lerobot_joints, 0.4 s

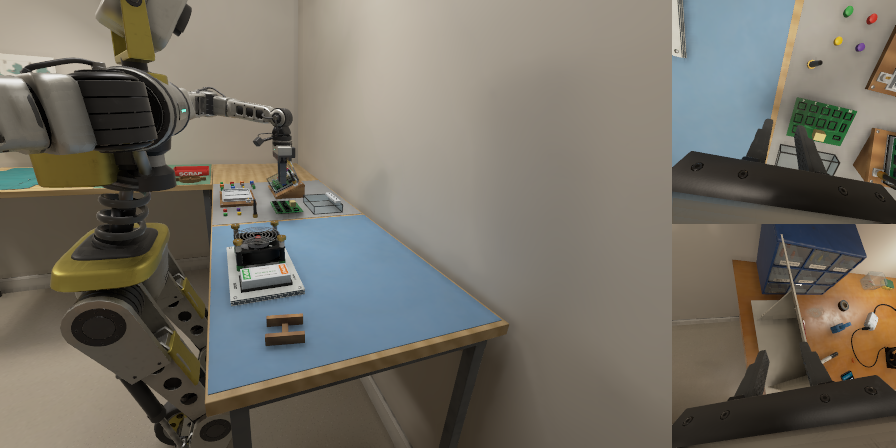R joints 94 141 -83 101 -130 97 36, -44 -725 254, -38 -49 -78, -89 -2 45, 44. L joints 104 78 -110 116 -90 84 -141, 369 350 152, 0 0 -100, -2 100 0, 31. Torso joints 429. Base. Camera 190 -723 399, 32 88 -36, 94 -33 5
{"right_j1.pos": 94.1, "right_j2.pos": 140.9, "right_j3.pos": -82.8, "right_j4.pos": 101.2, "right_j5.pos": -130.0, "right_j6.pos": 96.7, "right_j7.pos": 35.7, "right_grip.pos": 40, "left_j1.pos": 103.8, "left_j2.pos": 77.6, "left_j3.pos": -109.5, "left_j4.pos": 115.8, "left_j5.pos": -90.0, "left_j6.pos": 83.5, "left_j7.pos": -141.1, "left_grip.pos": 28, "t1.pos": 428.8, "forward.pos": 0.0, "left.pos": 0.0, "turn_left.pos": 0.0}

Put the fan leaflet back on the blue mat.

{"right_j1.pos": 92.4, "right_j2.pos": 144.6, "right_j3.pos": -83.2, "right_j4.pos": 100.6, "right_j5.pos": -130.9, "right_j6.pos": 94.6, "right_j7.pos": 32.1, "right_grip.pos": 40, "left_j1.pos": 104.3, "left_j2.pos": 77.6, "left_j3.pos": -109.9, "left_j4.pos": 115.9, "left_j5.pos": -89.9, "left_j6.pos": 83.5, "left_j7.pos": -141.1, "left_grip.pos": 28, "t1.pos": 429.3, "forward.pos": 0.0, "left.pos": 0.0, "turn_left.pos": 0.0}
